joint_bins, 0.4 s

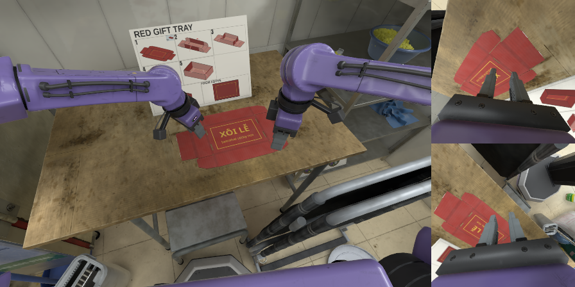R joints 130 56 61 120 -36 -103 24, 417 -206 157, -3 0 -100, -91 42 3, 26. L joints 121 22 56 98 -45 -58 29, 520 10 102, 14 -28 -95, 74 67 -9, 31. Torso joints 668. Base. Head -6 54. Camera 123 -8 575, 58 -6 -81, -11 -99 0

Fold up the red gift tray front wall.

101 109 142 116 112 137 78 30 102 128 139 115 115 142 77 46 129 128 128 128 128 128
